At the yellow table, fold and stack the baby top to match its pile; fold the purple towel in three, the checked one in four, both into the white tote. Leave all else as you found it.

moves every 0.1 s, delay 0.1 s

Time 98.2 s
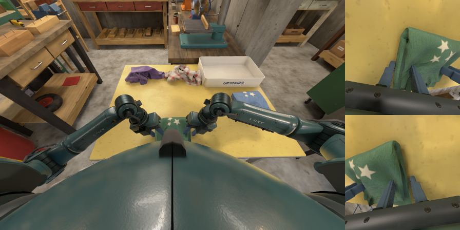C554 R517623313463593500593537499030e606575283 L484623312537593502593462506030e404595270 E500554

R497502500500500500490 L503501500500500500490
R496502500500500500490 L503502500500500500490
R496501500500500500494 L503502500500500500495
R496502500 L503502500
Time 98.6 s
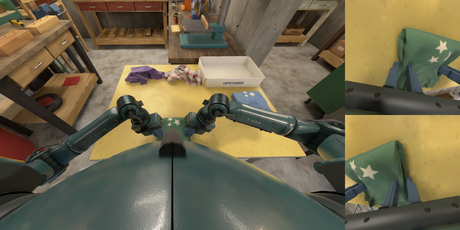C554 R516624313463593500593537499019e606576283 L485624312537593502593462506018e404595270 E500554

R496502500500500500492 L503501500500500500493
R497501500500500500493 L503501500500500500493
R498502500500500500495 L503501500
hold
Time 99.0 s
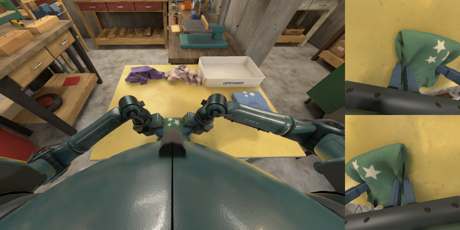C554 R514624313463593501593537499008e605576284 L486624312538593502592462505008e405596270 E500554

hold
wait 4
R499498500 L499498500500500499500
R499493500500500502500 L499493500500500498500
R500487501500500504500 L499487501500500496500
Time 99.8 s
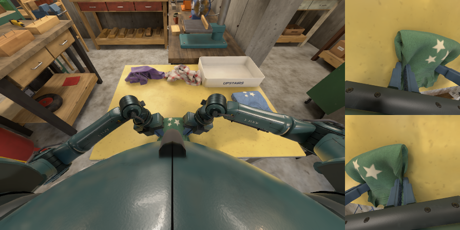C554 R513623313462593501593538499006e604576284 L487623312538592502592462505008e406596270 E500554

R501481501500500505500 L499481502500500495500
R501479502500500506500 L499479502500500495500
R502478503500500506500 L500479503500500495500
R504479504 L503480504500500496500
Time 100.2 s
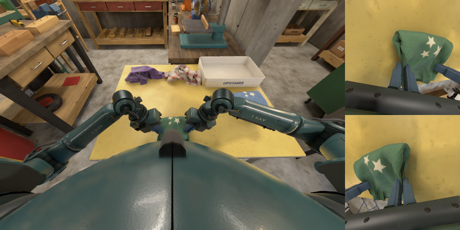C554 R514616313456590501590544499006e607574283 L486616312544590502590456505008e404594271 E500554

R507480507 L505479506
R510480511 L508479511
R513480515 L512480515
R515480518 L516481518
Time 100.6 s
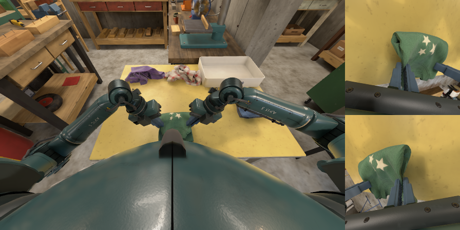C554 R517607316454589501589546499006e610570283 L488607315547588503588453505007e406592276 E500554

R517481519 L517481519
R514485516 L514485516
R510491511 L510490512
R505495506 L505496506
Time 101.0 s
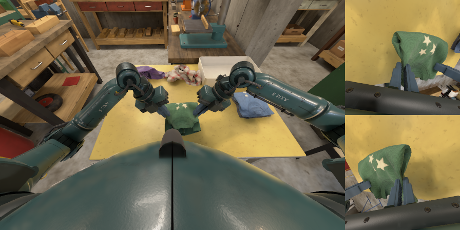C554 R523599324453588501588547499006e612565284 L495598323547588502588453505007e415589287 E500554

L502499502
hold
hold
hold
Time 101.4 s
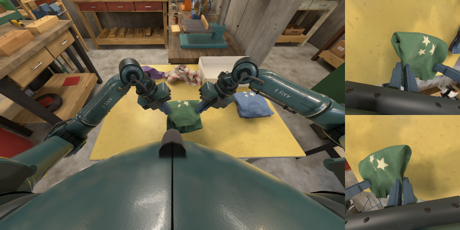C554 R524598325454589501589546499006e612564284 L496598324547588502588453505007e416589288 E500554

hold
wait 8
B500497500
B500492500
B500486500
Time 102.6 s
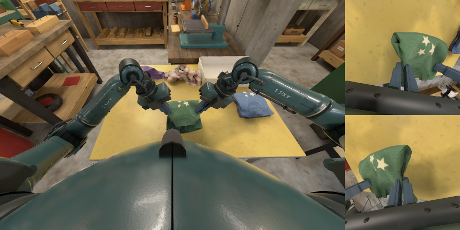C554 R524598325454589501589546499006e612565284 L496598324547588502588453505007e416589288 E500554

B500482500
B500478500
B500474500
B500470500
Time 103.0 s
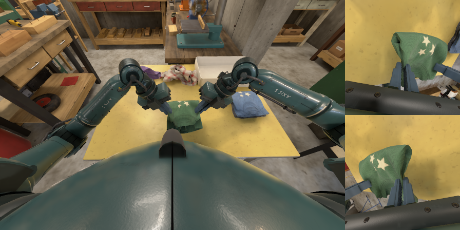C554 R524598325454589501589546499006e612565284 L496598324547588502588453505007e416589288 E500554

B500467501
B500466501
B500465500
B500463500
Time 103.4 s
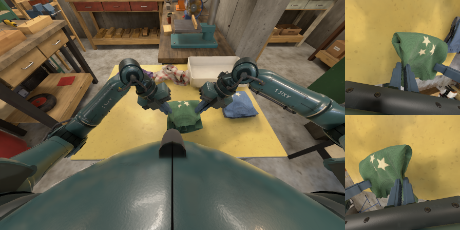C554 R524598325454589501589546499006e614564284 L496598324547588502588453505007e418589288 E500554

B500463500
B500464500
B500466500
B500468501
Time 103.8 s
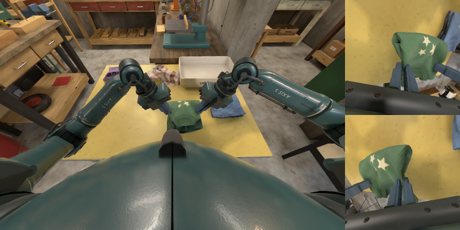C554 R524598325453589501589547499006e614564284 L496598324547588502588453505007e417589288 E500554

B500470501
B500473500
B500477500
B500482500
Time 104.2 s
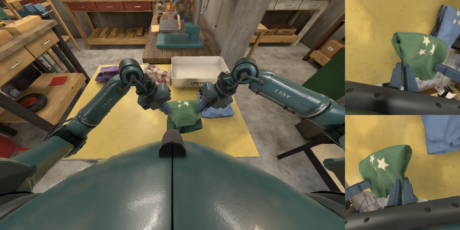C554 R524598325453588501588547499006e613564284 L496598324547588502588453505007e417589288 E500554

B500486500
B500491500
hold
hold
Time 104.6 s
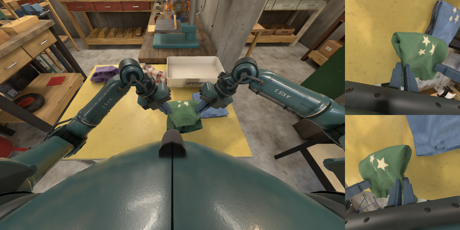C554 R524598325453588501588547499006e612564284 L496598324547588502588453505007e416589288 E500554

hold
hold
hold
hold
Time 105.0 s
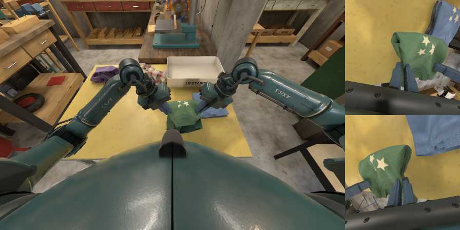C554 R524598325454589501589546499006e612565284 L496598324547588502588453505007e416589288 E500554

R505500504 L505500504
R512500509 L512500509
R521500516500499500500 L521500515500499500500
R527500521 L526500520
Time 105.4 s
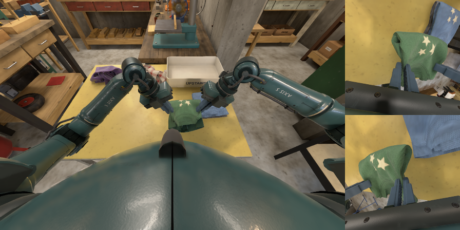C554 R527598327453589501589547499006e613564284 L499598326547588502588453505007e418588289 E500554

R529500522 L528500521500499500500
R527500521500499500500 L527500521
R525500520 L525500519501499500500
R524500519 L524500518
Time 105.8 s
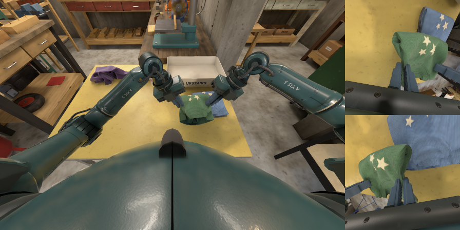C554 R540598337453588500588547501006e615562282 L512598336547588502588453507007e432584297 E500554

R523500517500499500500 L522499517500498499500
R522500517 L521499516
R519500515500499499500 L519500515501499500500
R517501514 L517500514501499500500
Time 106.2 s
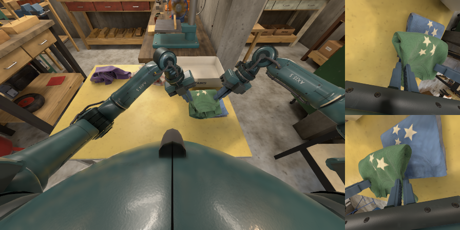C554 R548598344453588499588547502006e615561282 L521598342547588503588453508007e439581300 E500554

R516502513501499500500 L515501513
R515503512 L514504512500499500500
R514508511 L513508511
R513513510 L512513510
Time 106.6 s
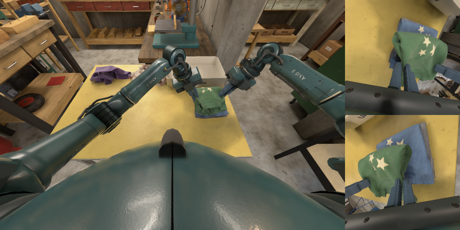C554 R555599350453588499588547503006e615560283 L528599348547588504588453509007e446578302 E500554

R511518509 L511517509
R509519508500499500500 L510519507
R507516505 L506516505
R504511503 L503511503
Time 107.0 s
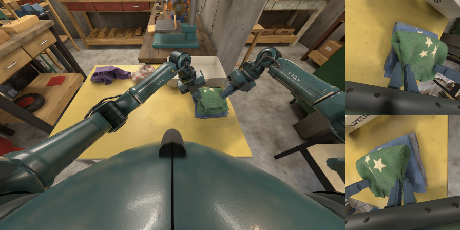C554 R561606355453588498588547504006e613562285 L533606352547588504588453509007e451577302 E500554

R502505502 L502505502501499500500
hold
R500500500 L500500500
hold
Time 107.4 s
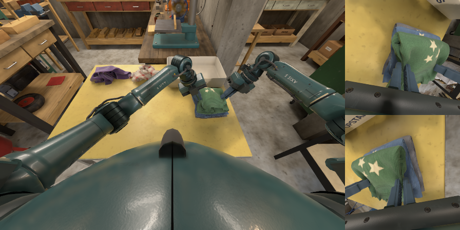C554 R561608355453588499588547504006e612563285 L534608353547588505588453509007e452577302 E500554

hold
hold
L499500501
R500500501
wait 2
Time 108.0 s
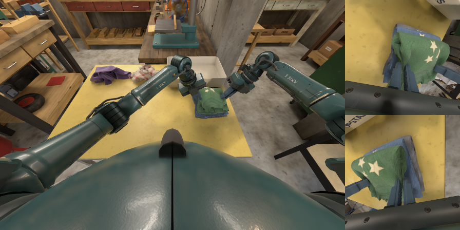C554 R561608355453588499588547504006e612563285 L533608353547588505588453510007e452577302 E500554

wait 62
R501502500 L500502500
R501505500 L500505500
R501508500 L499509500
R501511499 L499512499
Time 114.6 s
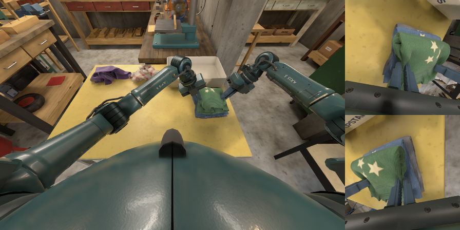C554 R562609355453588499588547504006e612563285 L533609353547588505588453510007e452578302 E500554

R501512499 L499513499
R501513499 L498514499
R500514498 L498516499499500501500
R501515498 L498516500
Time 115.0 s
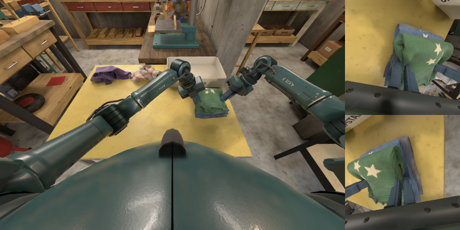C554 R562612356453588500588547504006e612564285 L534612353548587506587451509008e451579302 E500554

R501515498 L498516500
hold
hold
hold
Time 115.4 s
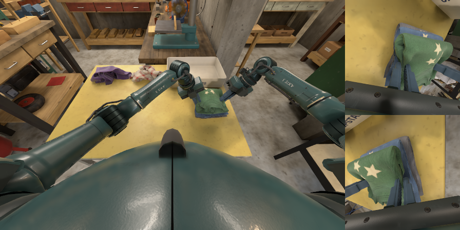C554 R562613356452588500587548504007e613565285 L533612354549587506587451509008e451580302 E500554

hold
R501505498 L499507500e504502498
R501498498498500498509 L499500500498500503508
R502497499498500498500 L498498500
R503496500499500498514 L498497499499500501514
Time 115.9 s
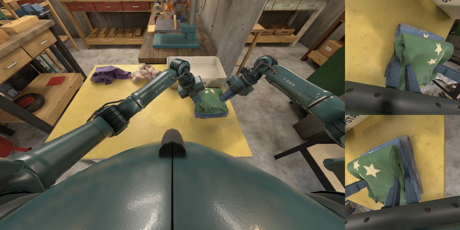C554 R562611355453588499588547504016e612564284 L533611353547588505587452509016e451580301 E500554

R503495500 L497496499
R504496500500500500512 L496496500500500500511
R505496501 L496496500
R506496501500500500509 L495496499500500500509
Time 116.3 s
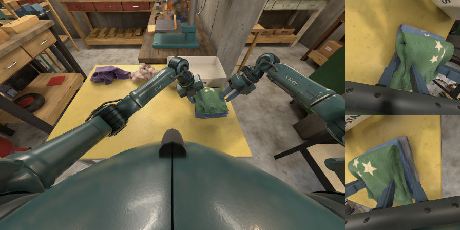C554 R564610355453588498588547503036e613563284 L531610353547588505588453510036e450579301 E500554

R506497501 L494497499
R507497501 L493497500
R507494501 L493493500
R507491501 L492488500
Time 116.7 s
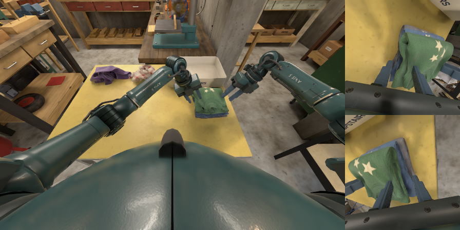C554 R566608356454589498588546503044e613562284 L528608352547588505588453510044e448579301 E500554

R509486500 L488482499
R513481500500500500503 L482479498500500500503
R516479500 L479478496
R517481499 L477480494
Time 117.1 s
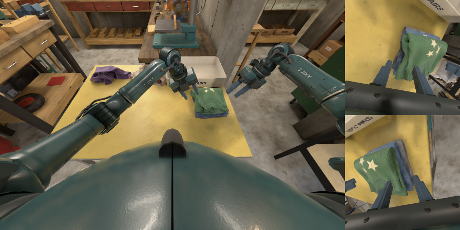C554 R571601356454589498589546503047e615560283 L522600352547588505588453509047e443578302 E500554

R518482496 L475482492
R519483494 L473483490
R519483493 L471485488
R520485492 L471488488e479505494
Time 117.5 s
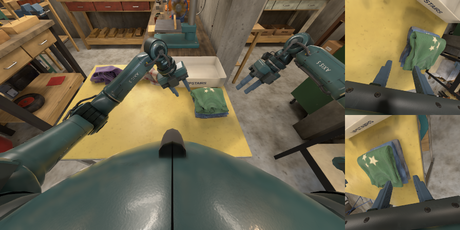C554 R579593354454589498588546504047e618556281 L511592348547588505587452509047e434578302 E500554

R516489492 L477493490
R511493494 L485496492
L492498496
hold
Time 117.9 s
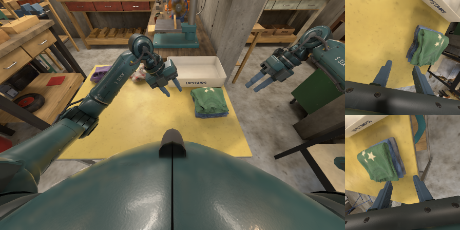C554 R585589351454589499589546504047e621553278 L502589344547588505588453509047e426579299 E500554

R500501500
L501501500
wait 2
R493500503500500500495
R485500508500500499487
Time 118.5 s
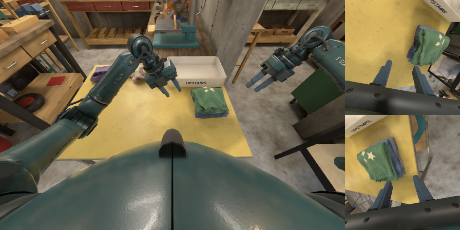C554 R586589351454589498589546504047e621553278 L502589344547588505588453509047e426579299 E500554

R475501513500499498500
R468501516499499498491
R465502517499499498500
R467502516500499498492
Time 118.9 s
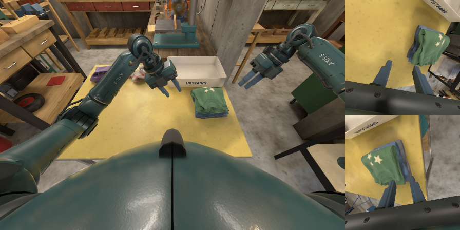C554 R574589357456590497590544504026e614554287 L502589344547588505588453509047e426579299 E500554

R469502514500500498500
R471502513500500498500
R472504511500500498500
R472507510
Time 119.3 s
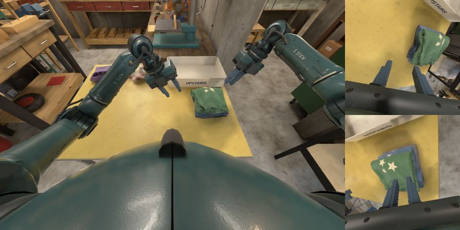C554 R560590363459591496591541505018e605555295 L502589344547588505588453509047e426579299 E500554

R473510509
R474513508500499500497
R480514507
R487514504
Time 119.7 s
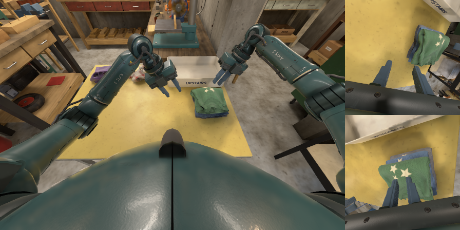C554 R550594366460591496591541505016e600556299 L502589344547588505588453509047e426579299 E500554

R494514501
R498513500
R500513500
R500513500
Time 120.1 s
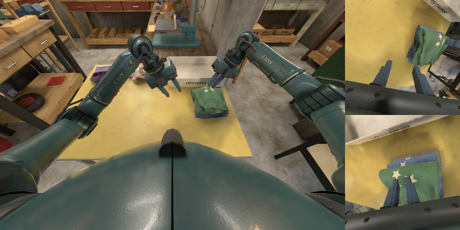C554 R546600367460591496591541505015e597559300 L502589344547588505588453509047e426579299 E500554

R500512500
R500512500
R500510500
R500506500
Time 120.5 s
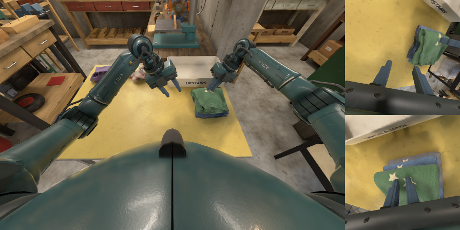C554 R546605367460591496591541505015e597561299 L502589344547588505588453509047e426579299 E500554

R500503500
hold
hold
hold
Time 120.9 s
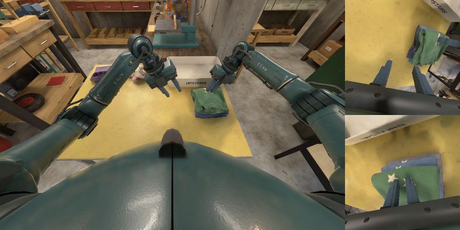C554 R546607367459591496591541505015e596562299 L502589344547588505588453509047e426579299 E500554

R500502500
R500504500
R500506500
R501506500
hold
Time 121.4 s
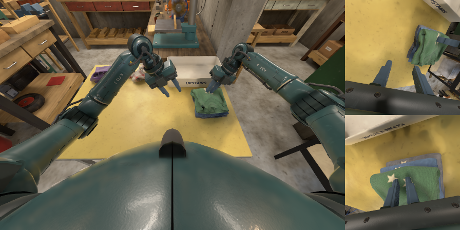C554 R546609367459591496591541505015e596562299 L502589344547588505588453509047e426580299 E500554

hold
R500503500
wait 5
R501498500 L496498498501501502500
R501494500 L490497495502503503500
R501487500 L482495492504507505500
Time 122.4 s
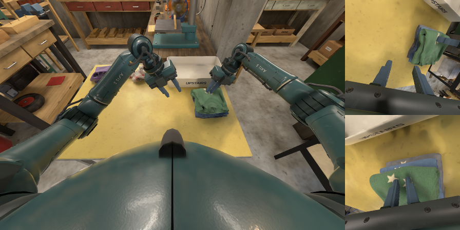C554 R546608367459591496591541505015e596562299 L500588343546589505588454508047e424579299 E500554

R502481500 L476493489505509507500e476486501
R502478500 L474492488506510508500e471480501
R504479499501500500506 L473492488506510508500e469478500
R507481495503497498500 L474493489506510507500e471479498
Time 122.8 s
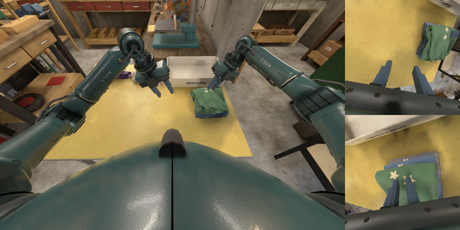C554 R547600367460591496591541505015e598559299 L490586338537593507593464492047e413572299 E500554

R511482489505494495512 L474494490506510507503e471478496
R516483478507492494500 L473494490506510508500e475482494
R520484468508491494507 L472494490506509508500e479487493
R523485461508491494500 L473495491506509508500e476485491
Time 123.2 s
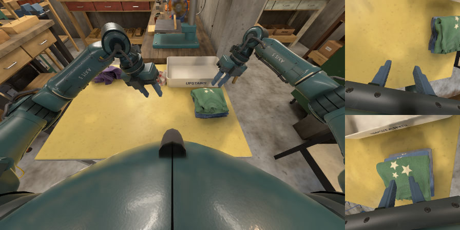C554 R552594362465594500593534515029e605556295 L480583334529595511594474477050e404566297 E500554

R523485458507491494506 L473496492506510508500e476482490
R522486460507490493500 L472496493505511507500e476486487
R519489465506489493504 L472496493504511506504e479490486
R517490469505488494500 L472497493504512505500
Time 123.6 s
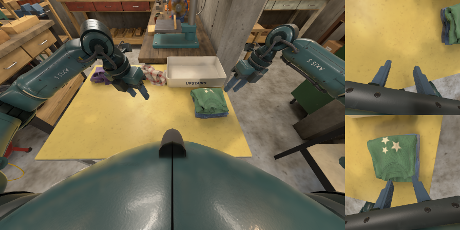C554 R562587345474596508592522531042e619552281 L468581331520597517591488461050e394559293 E500554

R516490472504487494504 L472497493504512505503
R514491473503486494500 L472497494503512506500
R514491474503485494505 L471498495503512506500
R513492476503486494500 L471498495504512505500
